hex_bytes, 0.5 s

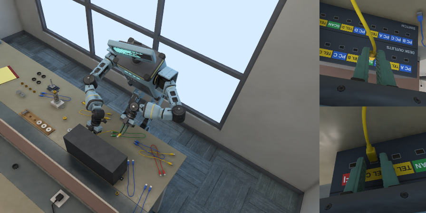R -329 1506 1046, -25 90 -36, 83 1 -56, 25. L -101 1390 1027, -40 70 -59, 83 0 -56, 13. Base. Camera 1568, 9 72 68, 99 -12 0

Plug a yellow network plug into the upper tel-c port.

8607FD8067F85E4808C6A800800800800800800FF7800800800
